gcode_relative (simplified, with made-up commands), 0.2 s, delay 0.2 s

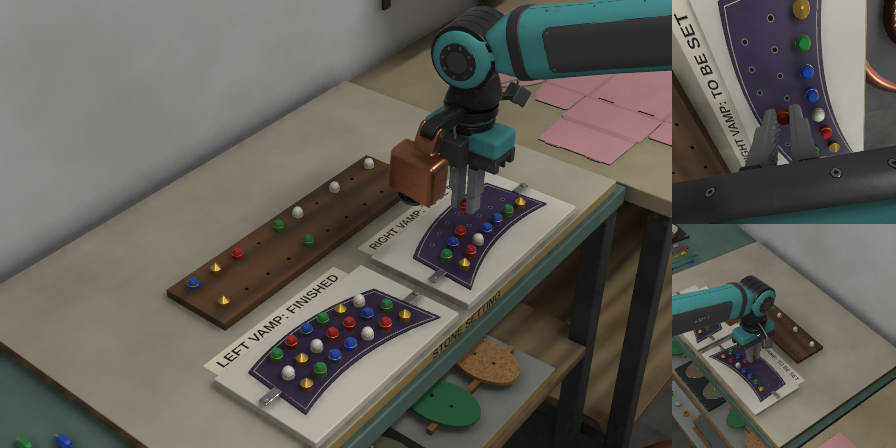R 475 200 875, -1 0 -100, -94 -33 0, 13. Camera -405 901 1648, 70 -40 -59, -51 -86 -3

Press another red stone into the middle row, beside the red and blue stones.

G91 G1 X0.3 Y-0.2 Z-3.8 A0.0 B0.0 C0.0 S0.0
